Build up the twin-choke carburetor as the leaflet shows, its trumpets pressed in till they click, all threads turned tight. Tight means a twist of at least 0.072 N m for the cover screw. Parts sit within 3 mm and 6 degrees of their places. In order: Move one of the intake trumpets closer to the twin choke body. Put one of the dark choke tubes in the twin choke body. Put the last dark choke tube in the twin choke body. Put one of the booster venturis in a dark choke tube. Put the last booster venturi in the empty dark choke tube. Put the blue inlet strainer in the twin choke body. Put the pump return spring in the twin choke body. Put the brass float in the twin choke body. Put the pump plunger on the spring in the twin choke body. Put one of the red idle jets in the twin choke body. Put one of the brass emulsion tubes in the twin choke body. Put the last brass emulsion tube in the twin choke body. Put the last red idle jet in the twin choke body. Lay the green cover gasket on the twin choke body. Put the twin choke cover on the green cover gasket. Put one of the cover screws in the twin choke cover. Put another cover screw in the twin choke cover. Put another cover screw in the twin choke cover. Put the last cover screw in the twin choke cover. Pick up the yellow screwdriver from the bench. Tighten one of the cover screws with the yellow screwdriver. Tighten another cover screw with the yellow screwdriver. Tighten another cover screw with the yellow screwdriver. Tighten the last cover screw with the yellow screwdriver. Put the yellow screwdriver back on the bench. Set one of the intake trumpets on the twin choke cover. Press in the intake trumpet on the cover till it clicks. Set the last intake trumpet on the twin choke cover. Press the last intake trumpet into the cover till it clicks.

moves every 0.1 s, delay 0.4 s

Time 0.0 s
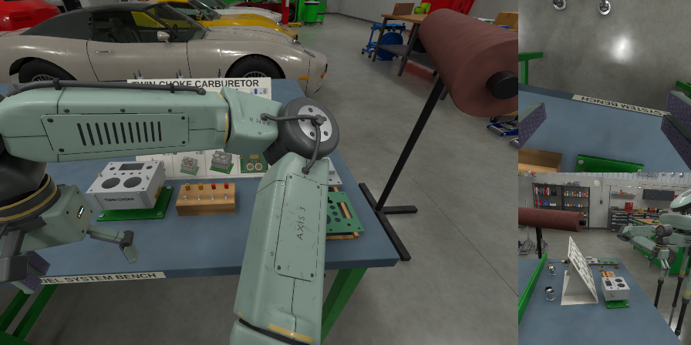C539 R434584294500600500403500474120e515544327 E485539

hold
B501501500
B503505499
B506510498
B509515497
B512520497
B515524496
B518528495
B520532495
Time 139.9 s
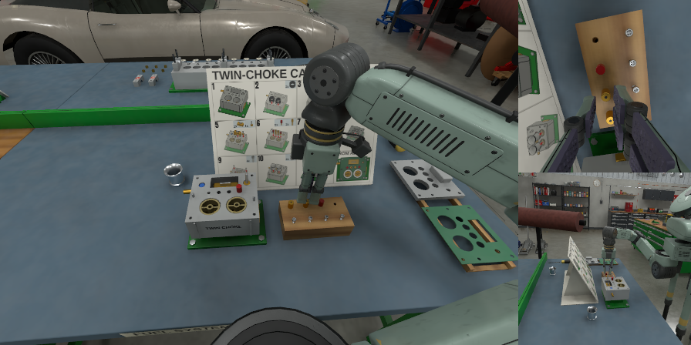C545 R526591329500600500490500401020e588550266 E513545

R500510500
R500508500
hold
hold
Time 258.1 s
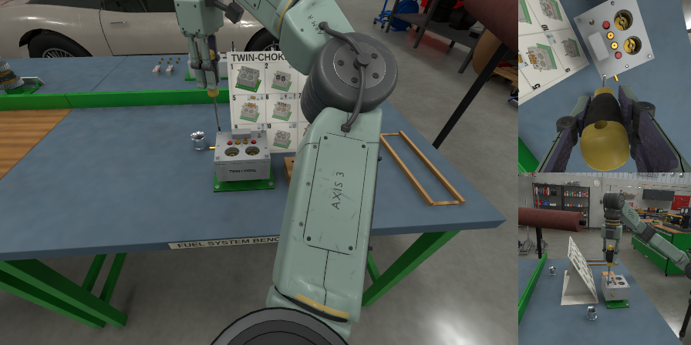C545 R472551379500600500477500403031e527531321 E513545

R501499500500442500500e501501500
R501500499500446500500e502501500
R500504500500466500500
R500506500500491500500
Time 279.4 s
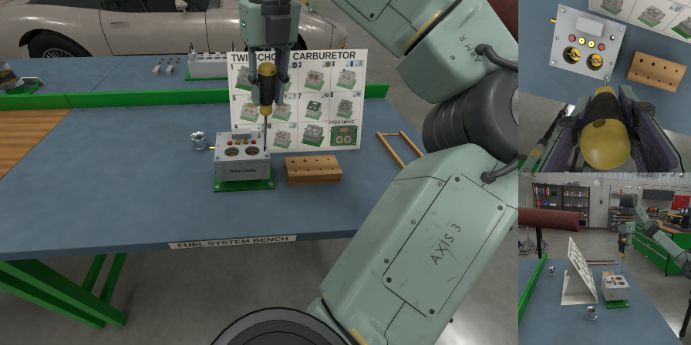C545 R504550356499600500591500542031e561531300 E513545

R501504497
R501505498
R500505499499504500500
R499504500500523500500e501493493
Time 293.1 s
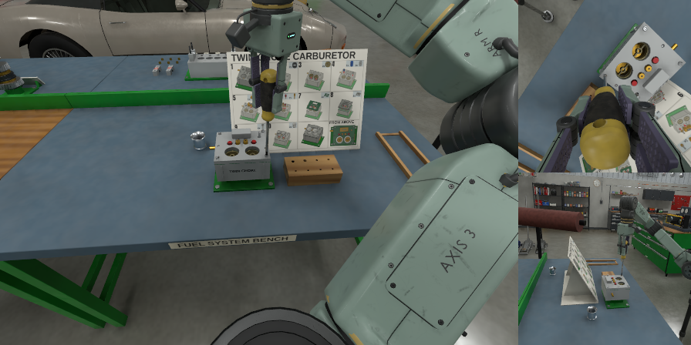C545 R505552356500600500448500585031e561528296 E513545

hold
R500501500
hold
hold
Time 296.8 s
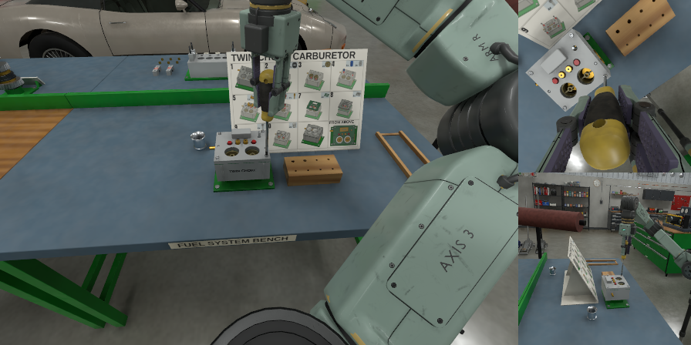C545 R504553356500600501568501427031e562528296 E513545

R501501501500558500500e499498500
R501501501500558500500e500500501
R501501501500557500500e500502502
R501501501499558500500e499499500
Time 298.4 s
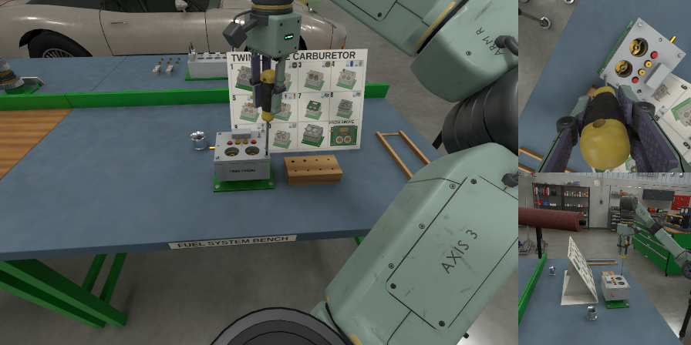C545 R505552356500600500457500590031e561527296 E513545

R500501500500513500500
hold
hold
R500497500
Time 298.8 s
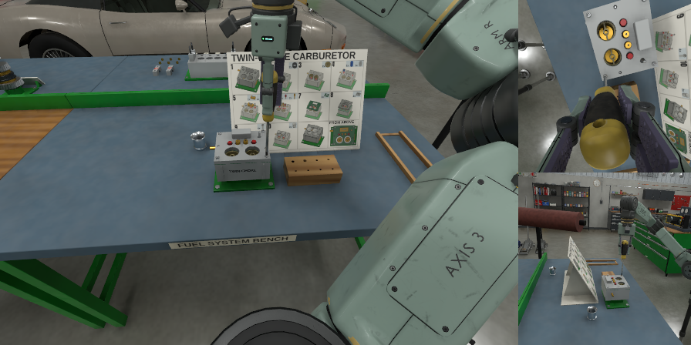C545 R505553356500600500525500597031e561526294 E513545

R500494500499496500500
R500494500500477500500
R500498501500457500500
R500500501500449500500
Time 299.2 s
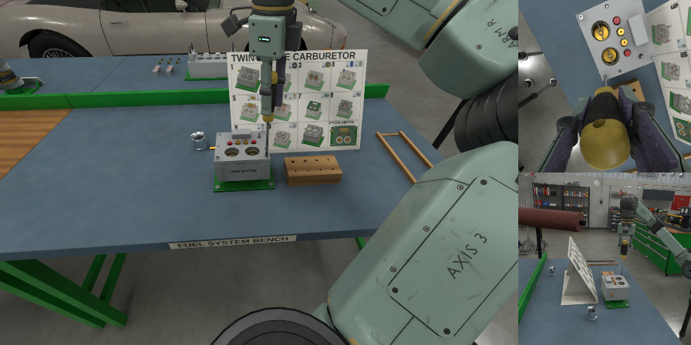C545 R505553356500600500530500596031e561525293 E513545

R500500501500446500500e500514513
R500500501500446500500e499504504
R500499501500447499500e498499501
R499500501500447500500e499499500
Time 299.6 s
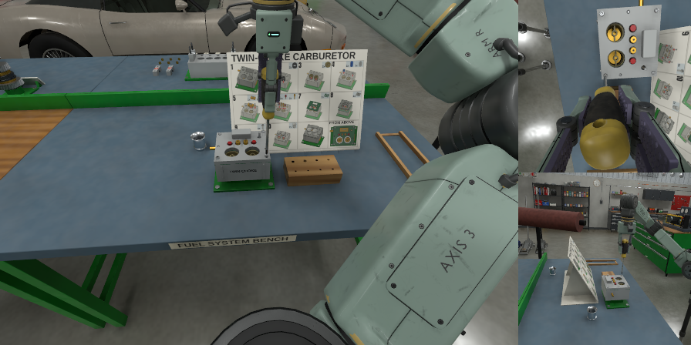C545 R505551356500600500488500599031e562528297 E513545

R499500501500447500500e499500500
R500500501500448500500e500500500
R499499501500448500500e500500500
R499500500500446500500e500500501
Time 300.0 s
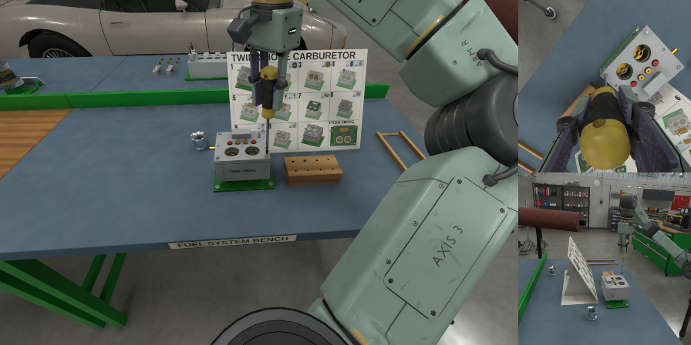C545 R505551356500600500415500553031e561532300 E513545

R499500500500446500500e500501500
R499500500500446500500e500500500
R499499500500446500500e500500500
R499499499500446500500e500500500
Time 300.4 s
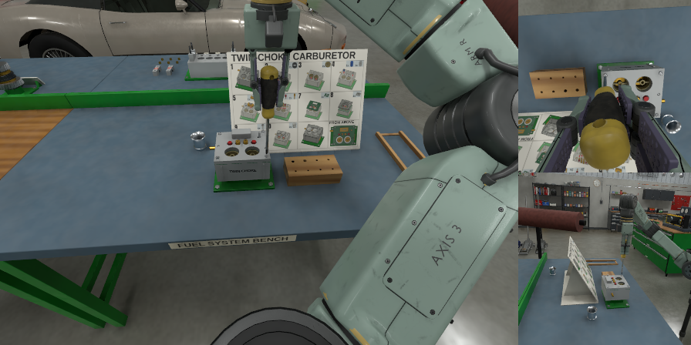C545 R504551357500600500401500487031e561532300 E513545

R499501499500450500500e500501500
R499504499500468500500
R500506500500492500500
R500505500500519500500e501493493
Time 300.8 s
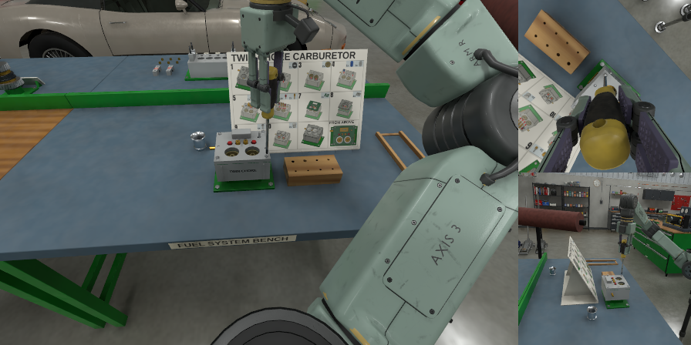C545 R504551356500600500448500415031e561532301 E513545

R501502500500541500500e499483486
R501501500500551500500
R501501501499552500500e498491494
R501501501499553500500e499499500
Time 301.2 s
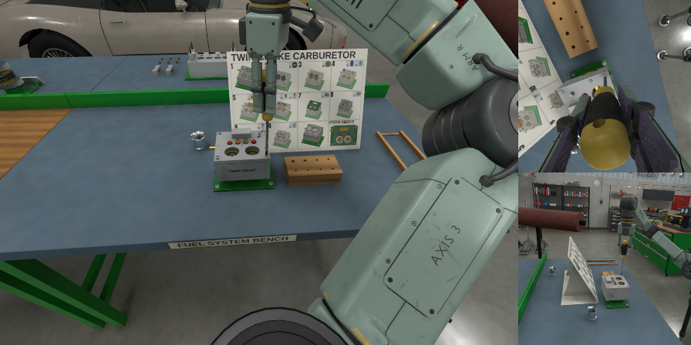C545 R504553356500600500462500408031e562532300 E513545

R501501500499552500500e500502501
R501501499500552500500e501502501
R501501499500552500500e501502501
R501501500499552500500e500499499
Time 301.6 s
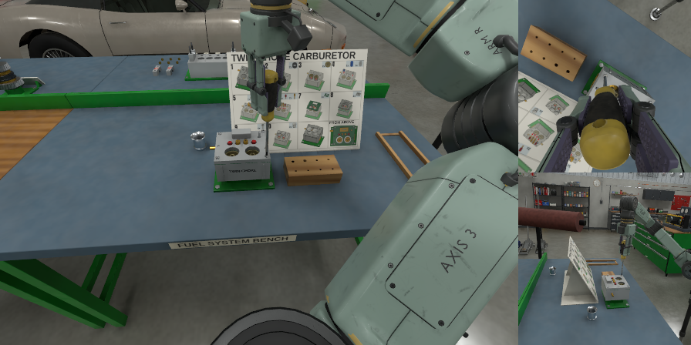C545 R504553357500600500413500451031e561527296 E513545

R501501500499553500500e500500500
R500501499500552500500e500499499
R500501499500549500500e501501500
R500501499500532500500
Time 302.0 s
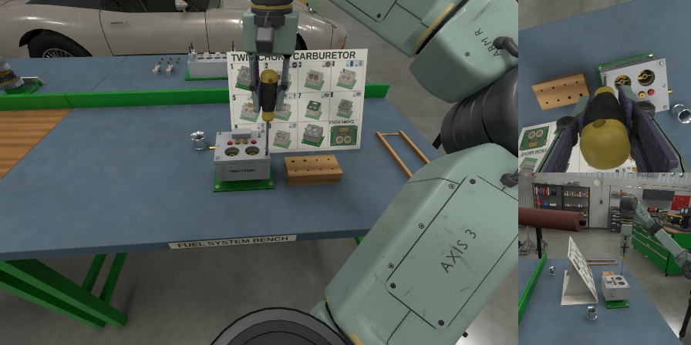C545 R505553356500600500406500535031e561527296 E513545

R500501500499512500500
hold
hold
R500501499500523500500e501503502
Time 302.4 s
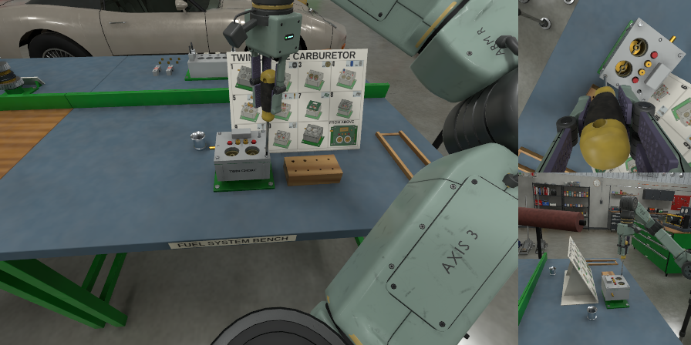C545 R505553356500600500445500584031e562527296 E513545

R500501499500547500500e502504502
R500501499499557500500e500498498
R500501499499555500500
R500501499500535500500
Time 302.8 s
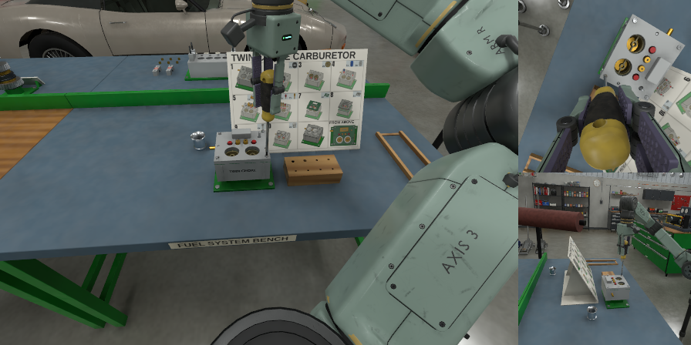C545 R505553356500600500458500591031e562528296 E513545

hold
hold
R500501500499503500500
hold
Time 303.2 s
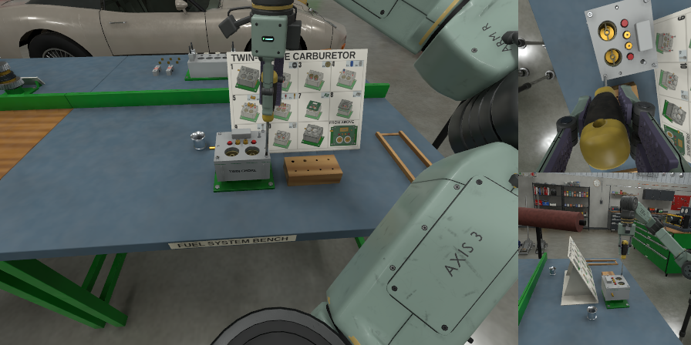C545 R505553356500600500525500597031e561525294 E513545

hold
R500501500499514500500e499500501
R500501500499525500500e499500501
R500501500499520500500
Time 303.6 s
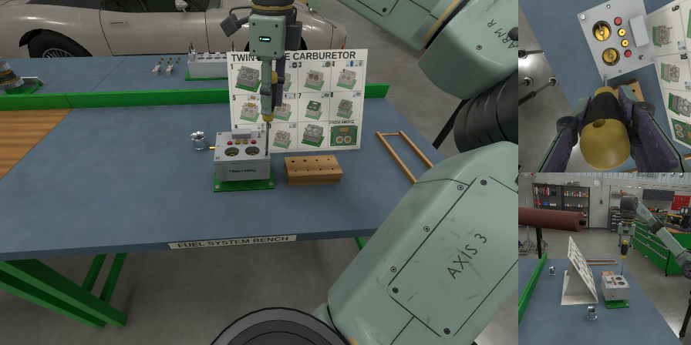C545 R505553355500600500528500596031e561525293 E513545

R500501500499509500500
hold
hold
R500497500499499500500
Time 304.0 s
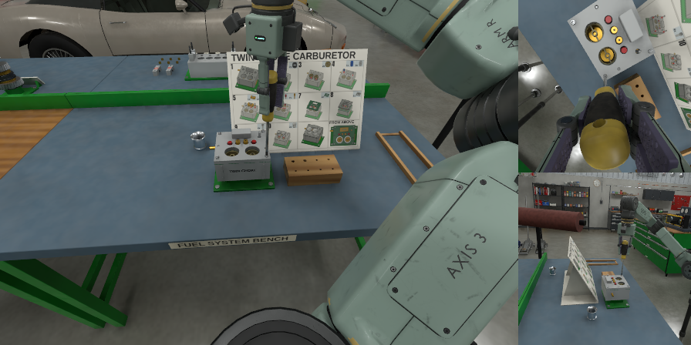C545 R505553355500600500547500588031e561525293 E513545

R500494500499492500500
R500491502500473500500
R501492505500454500500
R501495508500445500500e497515518
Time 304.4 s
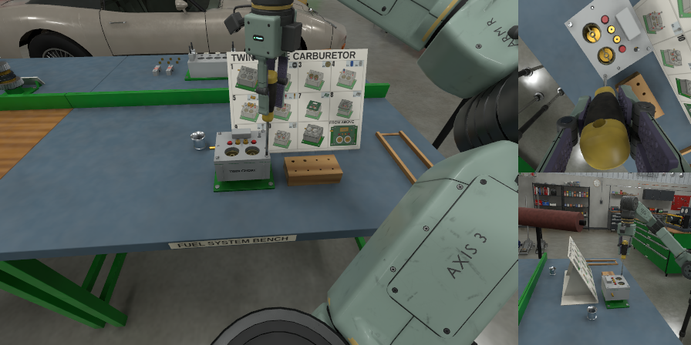C545 R505553355500600500548500588031e561525293 E513545

R500498509500444500500e495505510
R500498509500443500500e495499505
R500499510500443500500e495498504
R501500510501444500500e495499504
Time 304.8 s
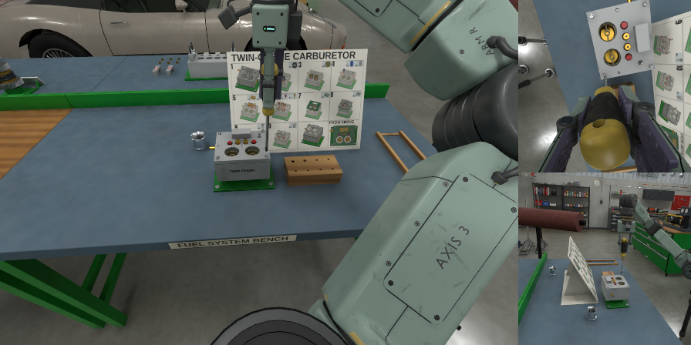C545 R505549357500600499493501600031e560530300 E513545

R501500510501443500500e495500504
R500499510501443500500e495500505
R500499510500443500500e495499505
R501500510500442500500e495499505
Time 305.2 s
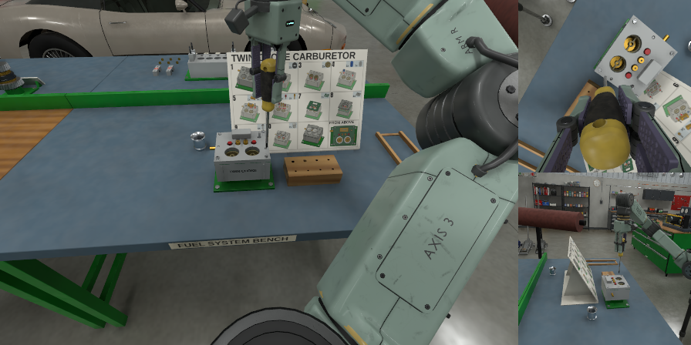C545 R505549362500600499421500562031e558530302 E513545

R500500509500443500500e495500504
R499500510501444500500e494500505
R499500510501444500500e494500505
R499500510500443500500e494500505
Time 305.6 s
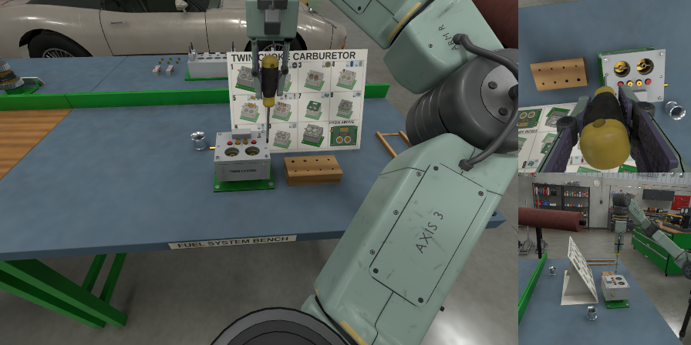C545 R505549365500600500400500492031e556530304 E513545

R499500509500444500500e493499505
R499499510501443500500e493499505
R498500510501443500500e494500505
R497500509500443500500e493500506
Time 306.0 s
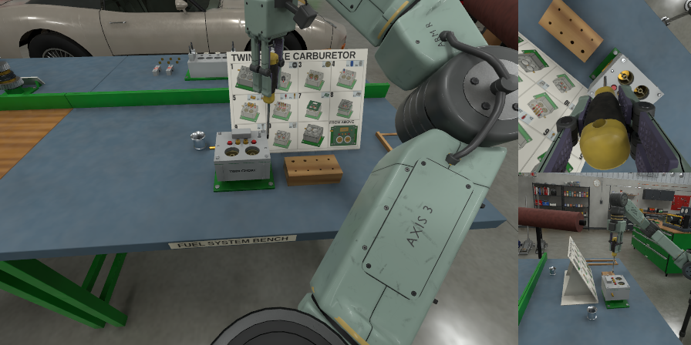C545 R505549370500600500439500421031e554530306 E513545

R497500509500442500500e492500506
R497500510501443500500e493500505
R497500510501442500500e492499505
R497500509500443500500e491499506
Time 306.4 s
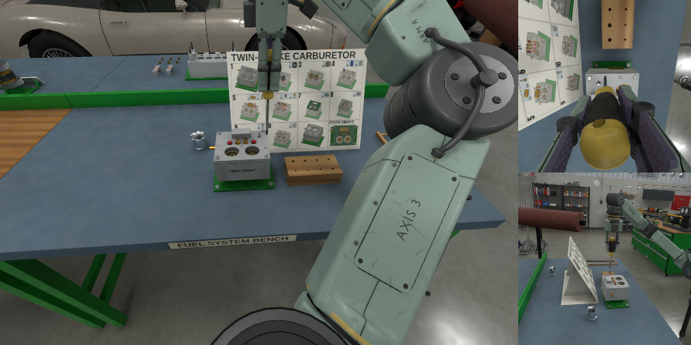C545 R504549374500600500528500404031e550530309 E513545

R497500509500445500500e491500506
R497501509500446500500e492500505
R497502508501451500500e494501505
R499501505501469500500e497501503
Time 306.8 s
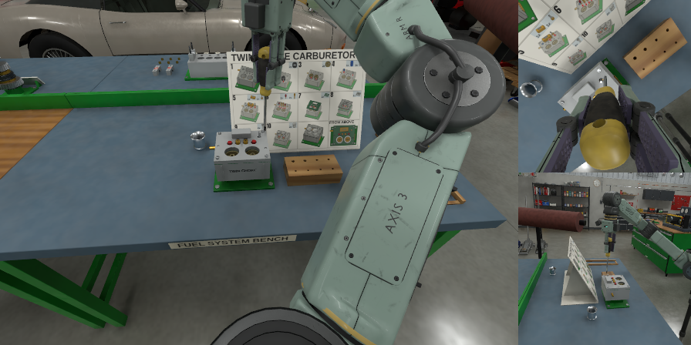C545 R503549378500600500590500457031e546530311 E513545

Re499500501
hold
R500500500500500500500
hold
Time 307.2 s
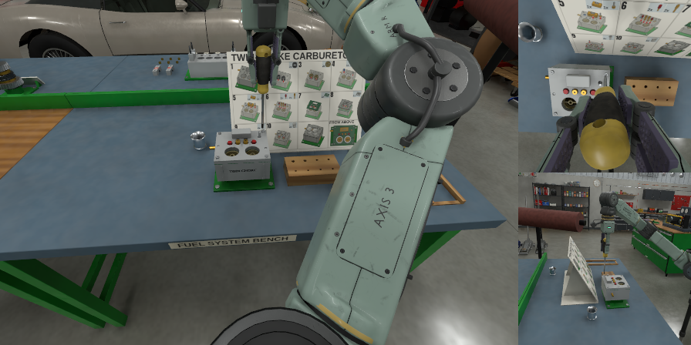C545 R502550382500600500598500520031e544530313 E513545

hold
R500502499
R501504498
R501505498
R501505499500504500500
R500503500500523500500
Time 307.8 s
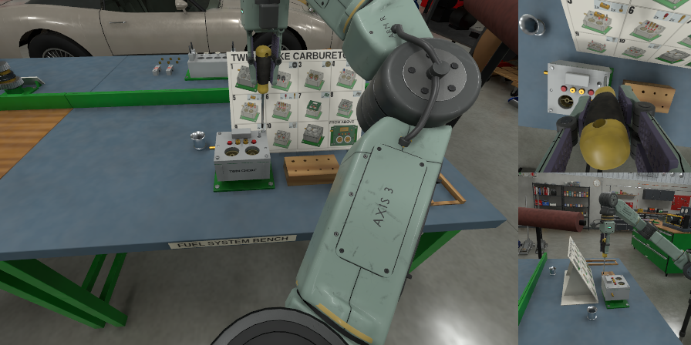C545 R502550382500600500598500522031e544530313 E513545

R499502501499544500500e498492495
R499502501499554500500
R499502501499557500500e497490494
R500502501500557500500
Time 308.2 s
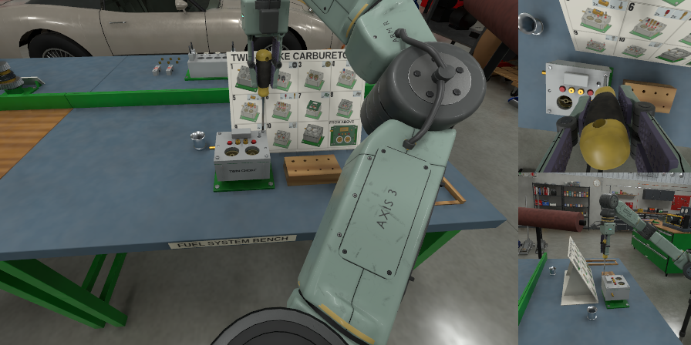C545 R502552381500600501598500520031e545531313 E513545

R500502502500557500500
R500502502499558500500e498501501
R500502502499558500500
R501501501500557500500e500502501
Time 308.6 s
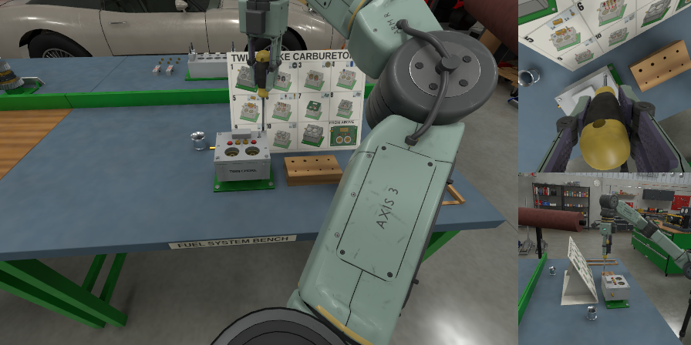C545 R502552382500600501581500441031e544527310 E513545

R501501501500557500500
R502501501500556500500e500501501
R501501501499557500500
R501501500500558500500e501501501
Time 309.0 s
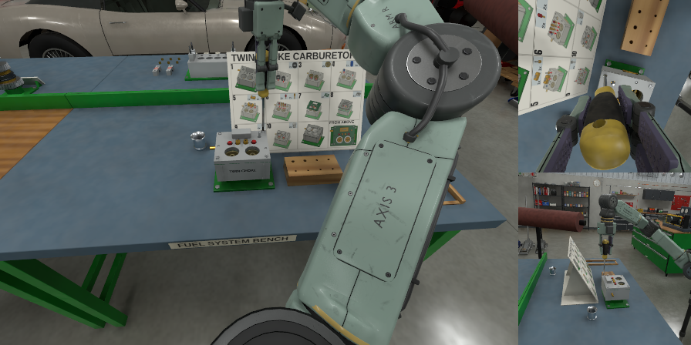C545 R502552382500600500509500400031e544526310 E513545

R501501500500557499500
R502501500499556500500e500501501
R502501500499557500500
R502501499499557500500e501502501
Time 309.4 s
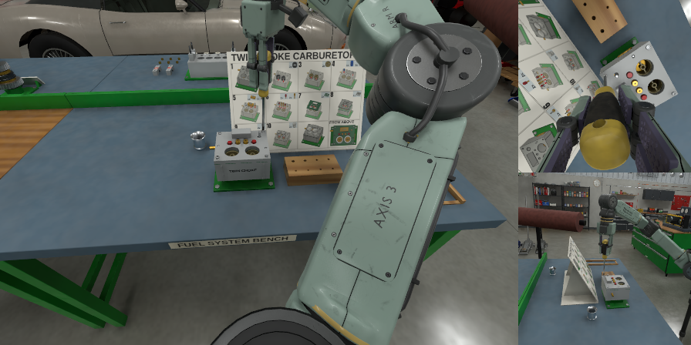C545 R502552382500600500432500426031e544526310 E513545

R501501498500557500500
R501501498499556500500e501501500
R500501499499557500500e500502501
R500501499499557500500
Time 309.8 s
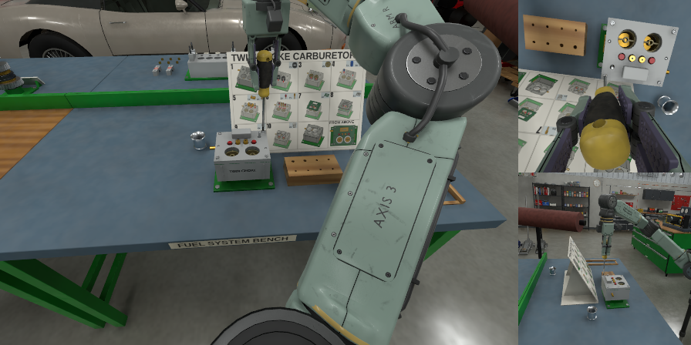C545 R503552382500600500400500501031e544526310 E513545

R500501499499558500500e500501501
R500501498499557500500
R499501499499557500500e501501501
R499501498499558500500e501502501
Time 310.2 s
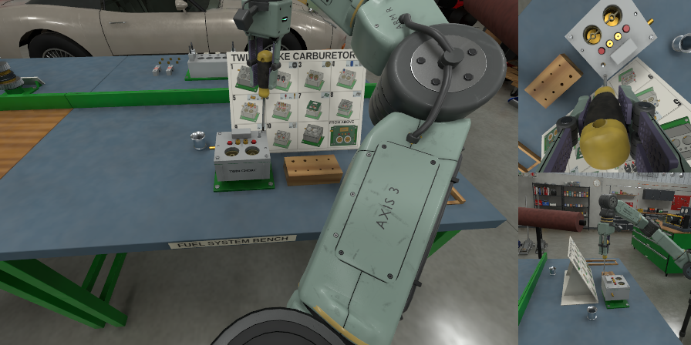C545 R503552382500600500434500575031e544526309 E513545

R499501499499554500500
R500501499499533500500
R500501500499512500500
hold
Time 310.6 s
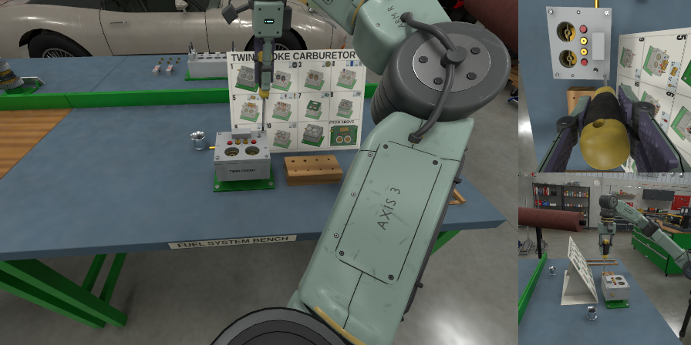C545 R503552381500600500501500600031e545526309 E513545

hold
R500497499e499503503
R500494500499495500500e498504505
R500494500499475500500e498506506
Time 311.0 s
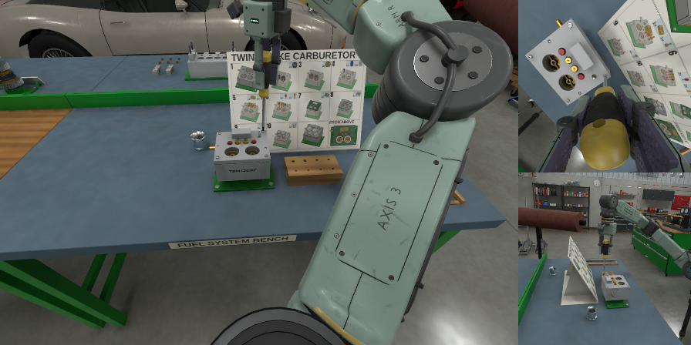C545 R503552381500600500551500586031e545526309 E513545

R500498501500454500500e500508507
R501500501501444500500
R501500501500442500500e500508506
R500500501500443500500e498503503
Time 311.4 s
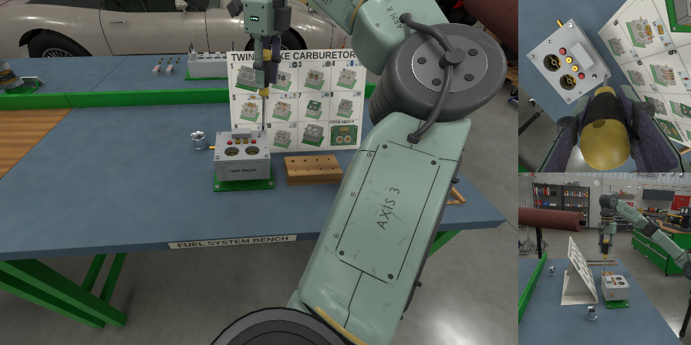C545 R503551381500600499544501590031e544527311 E513545

R500500501500442500500e498500501
R500499501500442500500e498499501
R500499501500441500500e499499501
R499500501500441500500e499500501
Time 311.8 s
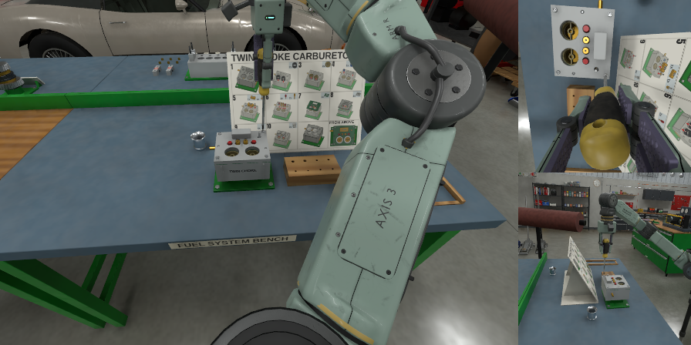C545 R503551382500600500475500597031e545530313 E513545

R499500501500442500500e499500500
R499500501500442500500e499500500
R498499500500442500500e499500500
R498500500500442500500e500501500
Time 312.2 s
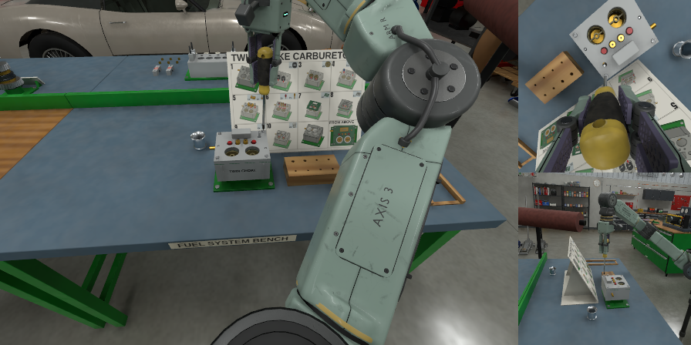C545 R503551382500600500406500535031e544531313 E513545

R499500500500441500500e500501500
R499500500500442500500e501501500
R499499499500442500500e501501500
R499500499500442500500e501500499
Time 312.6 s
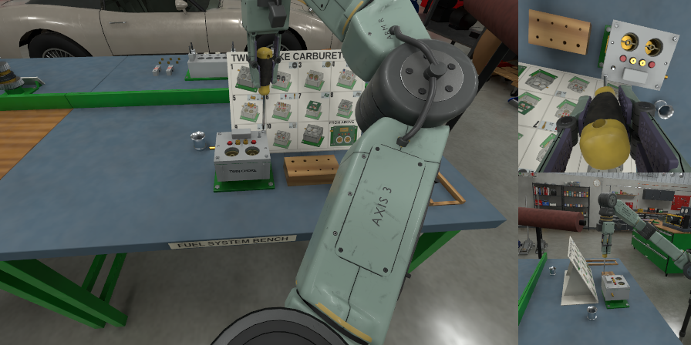C545 R502551382500600500412500452031e543531314 E513545

R500500499500442500500e501500499
R500499499500442500500e501500499
R500499499500443500500e501500499
R500500499500442500500e501500499
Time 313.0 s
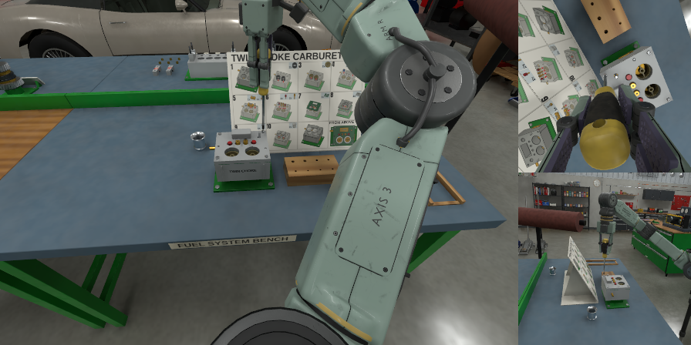C545 R502551382500600500480500402031e544531314 E513545

R500501499500445500500e501501499
R500503499500465500500
R500506500500490500500
R500505501500522500500e502497497
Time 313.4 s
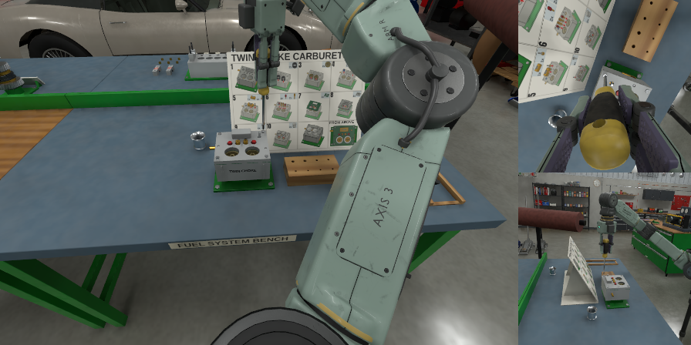C545 R502551382500600500561500421031e544531313 E513545

R500502501500545500500e500491494
R500501501500556500500
R500501501500558500500e497490494
R500501501500559500500e498497498
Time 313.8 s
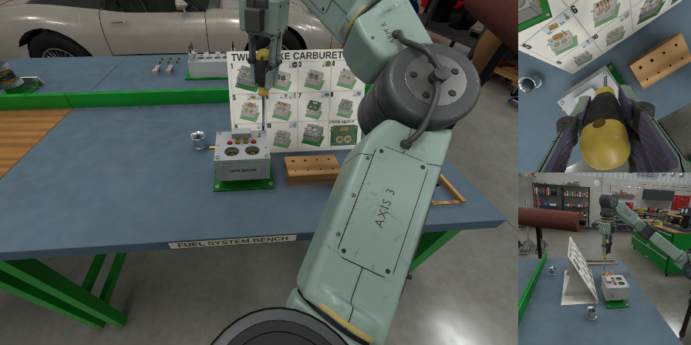C545 R502552382500600500585500447031e545531313 E513545

R501501501500558500500
R501501501500558500500
R501501501500559500500
R501501501500559500500
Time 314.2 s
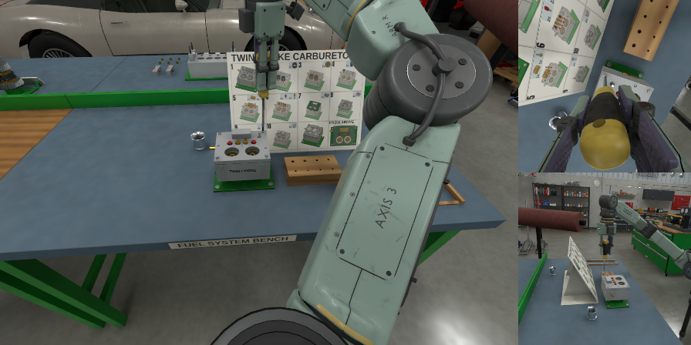C545 R502552382500600501519501402031e544528311 E513545

R502501501500557500500e500499500
R502501500500559500500
R502501500500559500500e501501500
R501501499500558500500
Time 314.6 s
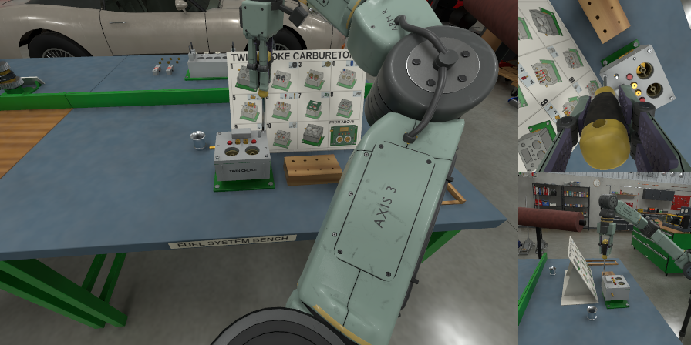C545 R502552382500600501438501421031e544526310 E513545

R501501499499559500500e501501501
R501501499499558499500
R501501499499559500500e500501501
R501501499499557500500e501502501
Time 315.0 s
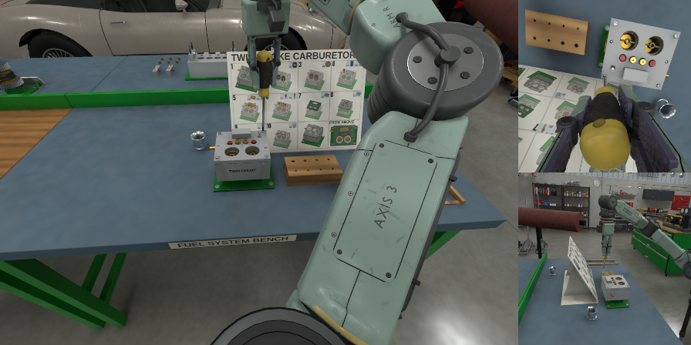C545 R503552382500600500400500496031e544526310 E513545

R500501499499559500500e501502501
R499501498499558499500e500500500
R499501498499558499500e500500500
R499501499499558500500e500501500
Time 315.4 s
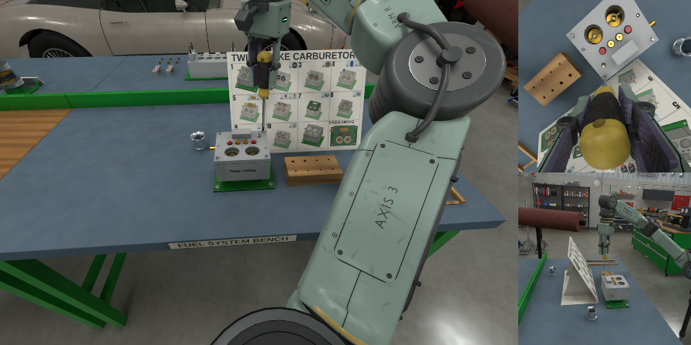C545 R503552382500600500432500574031e545526310 E513545

R500501499499554500500
R499501499499534500500e500501500
R500501499499513500500
hold
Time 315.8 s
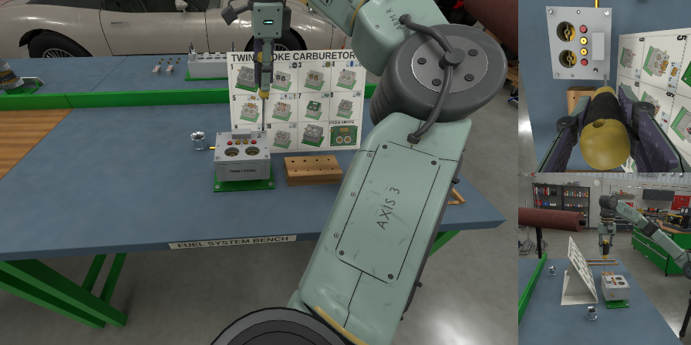C545 R503553381500600500511500599031e545527310 E513545

R500501500499500500500
hold
R500497500
R500494500499495500500
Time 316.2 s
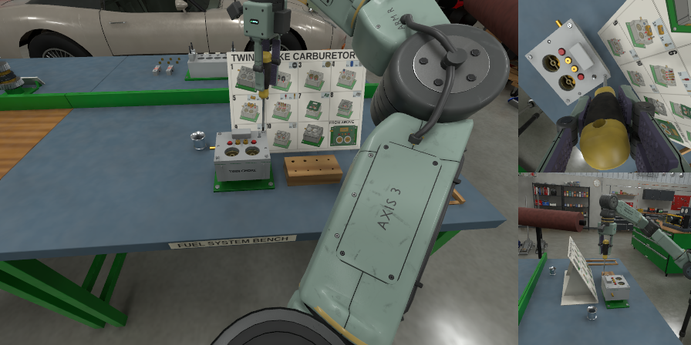C545 R503552381500600500550500586031e545526309 E513545

R500494500500476500500
R500498500500454500500
R501500501500444500500
R501500501500441500500e500508506
